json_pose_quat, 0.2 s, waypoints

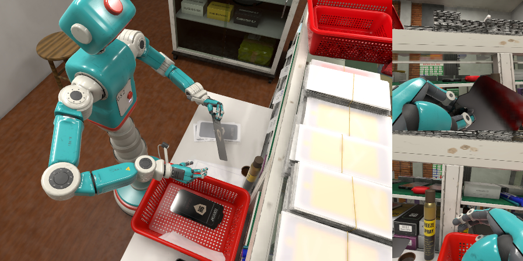R 411 -136 205, 40 71 -57, 91 -30 27, 47, tips 10 3 82, 16 60 83, 4 60 82, -7 27 44, -14 26 40. L 402 88 177, 49 -81 -33, -80 -25 -55, 0, tips 11 -25 82, 15 -32 82, 2 -32 82, -8 -29 81, -17 -30 72. Camera 531 -450 876, -21 54 -82, 93 36 0
{"right": {"position": [0.411, -0.136, 0.205], "rotation": [0.163, -0.680, -0.569, -0.433], "gripper": 0.047, "thumb": [0.010, 0.003, 0.082], "index": [0.016, 0.060, 0.083], "middle": [0.004, 0.060, 0.082], "ring": [-0.007, 0.027, 0.044], "little": [-0.014, 0.026, 0.040]}, "left": {"position": [0.402, 0.088, 0.177], "rotation": [0.117, 0.553, -0.600, 0.566], "gripper": 0.000, "thumb": [0.011, -0.025, 0.082], "index": [0.015, -0.032, 0.082], "middle": [0.002, -0.032, 0.082], "ring": [-0.008, -0.029, 0.081], "little": [-0.017, -0.030, 0.072]}}

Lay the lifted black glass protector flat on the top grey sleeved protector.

{"right": {"position": [0.399, -0.183, 0.206], "rotation": [0.140, -0.724, -0.526, -0.423], "thumb": [0.010, 0.002, 0.082], "ring": [-0.007, 0.026, 0.043]}, "left": {"position": [0.400, 0.097, 0.173], "rotation": [0.061, 0.591, -0.613, 0.521], "thumb": [0.011, -0.040, 0.076], "index": [0.013, -0.025, 0.079], "middle": [0.003, -0.031, 0.081], "ring": [-0.007, -0.026, 0.079], "little": [-0.017, -0.030, 0.073]}}
